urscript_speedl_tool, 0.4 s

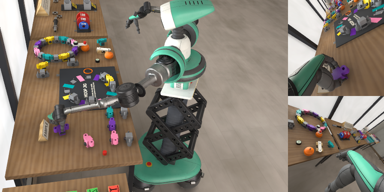R -8 961 2016, 0 100 -1, -78 1 63, 96, tips 15 -12 123, 21 106 124, 4 106 125, -13 107 122, -28 104 102. L -358 1141 1143, -1 100 0, 47 1 -88, 31, tips 15 -23 124, 24 -69 125, 6 -69 125, -10 -40 60, -21 -40 54. Base. Camera 1187, 5 62 79, 100 -8 0

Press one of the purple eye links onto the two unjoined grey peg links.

speedl(in_tool([0.000, 0.000, 0.000, 0.00, 0.00, 0.00]), a=5) # right
rq_move(0) # right
set_thumb([0.000, 0.000, 0.000]) # right
set_index([0.000, 0.000, 0.000]) # right
set_middle([0.000, 0.000, 0.000]) # right
set_ring([0.000, 0.000, 0.000]) # right
set_little([0.000, 0.000, 0.000]) # right
speedl(in_tool([0.012, -0.012, -0.107, 0.00, 0.00, 0.04]), a=5) # left
rq_move(214) # left
set_thumb([0.000, 0.000, 0.000]) # left
set_index([0.000, 0.000, 0.000]) # left
set_middle([0.000, 0.000, 0.000]) # left
set_ring([0.000, 0.000, 0.000]) # left
set_little([-0.001, -0.002, -0.003]) # left
set_base([0.000, 0.000, 0.000])
